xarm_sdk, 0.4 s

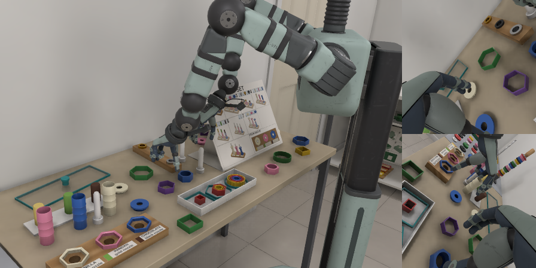R 417 33 175, 0 2 -100, 72 69 1, 53, tips 13 6 105, 20 72 106, 6 72 105, -8 34 55. L 500 196 146, -1 -1 -100, -86 51 0, 81, tips 12 9 104, 20 -87 105, 5 -88 105, -8 -34 55. Base. Camera 209 1227 681, 17 -91 -38, -98 -20 5
right.set_servo_cartesian([417.4, 33.0, 174.8, 179.5, -0.9, 133.8])
right.set_gripper_position(562)
right.move_thumb(12.6, 6.3, 104.6)
right.move_index(19.8, 72.1, 105.7)
right.move_middle(5.6, 72.4, 105.3)
right.move_ring(-8.2, 33.7, 55.0)
left.set_servo_cartesian([499.8, 195.8, 146.4, 179.8, -0.7, -120.5])
left.set_gripper_position(850)
left.move_thumb(12.4, 9.3, 103.6)
left.move_index(19.8, -86.6, 105.2)
left.move_middle(5.1, -88.2, 105.4)
left.move_ring(-8.3, -33.9, 55.2)
base.move(0.0, 0.0, 0.0)

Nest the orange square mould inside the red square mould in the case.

right.set_servo_cartesian([499.4, -24.4, 212.5, 179.6, -0.5, 119.2])
right.set_gripper_position(561)
right.move_thumb(12.6, 5.9, 104.6)
right.move_index(19.9, 71.9, 105.7)
right.move_middle(5.6, 72.3, 105.3)
right.move_ring(-8.2, 33.7, 55.1)
left.set_servo_cartesian([499.9, 195.8, 146.3, 179.8, -0.6, -120.5])
left.move_thumb(12.5, 9.5, 103.8)
left.move_index(19.9, -88.2, 105.5)
left.move_middle(5.1, -88.5, 105.4)
left.move_ring(-8.3, -33.7, 55.4)
base.move(-0.1, 0.0, 0.0)
